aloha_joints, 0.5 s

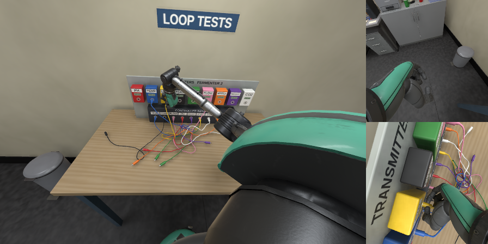R joints 51 44 -27 76 38 -92 158, 627 -428 173, 76 13 -64, -50 -52 -70, 1, tips 16 35 105, 19 57 108, 7 45 63, -10 43 56, -22 42 51. L joints 75 99 -81 113 64 -52 91, 458 464 176, 26 -37 -89, -56 -81 18, 10, tips 17 -30 106, 18 -65 108, 6 -43 74, -10 -40 66, -22 -39 59. Torso joints 293. Base. Head -43 37. Camera 96 -58 558, 54 -54 -64, -68 -73 5
[1.304, 1.720, -1.413, 1.978, 1.120, -0.902, 1.595, 0.10, 0.017, -0.030, 0.106, 0.018, -0.065, 0.108, 0.006, -0.043, 0.074, -0.010, -0.040, 0.066, -0.022, -0.039, 0.059, 0.885, 0.769, -0.464, 1.335, 0.660, -1.598, 2.763, 0.01, 0.016, 0.035, 0.105, 0.019, 0.057, 0.108, 0.007, 0.045, 0.063, -0.010, 0.043, 0.056, -0.022, 0.042, 0.051, 0.293, 0.000, 0.000, 0.000, -0.746, 0.643]

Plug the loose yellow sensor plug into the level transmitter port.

[1.304, 1.722, -1.414, 1.978, 1.121, -0.900, 1.594, 0.10, 0.017, -0.030, 0.106, 0.018, -0.064, 0.108, 0.006, -0.044, 0.074, -0.010, -0.040, 0.066, -0.021, -0.040, 0.059, 0.857, 0.780, -0.455, 1.383, 0.658, -1.606, 2.787, 0.00, 0.019, 0.038, 0.105, 0.020, 0.051, 0.105, 0.007, 0.044, 0.063, -0.011, 0.043, 0.056, -0.022, 0.042, 0.051, 0.293, 0.000, 0.000, 0.000, -0.744, 0.643]
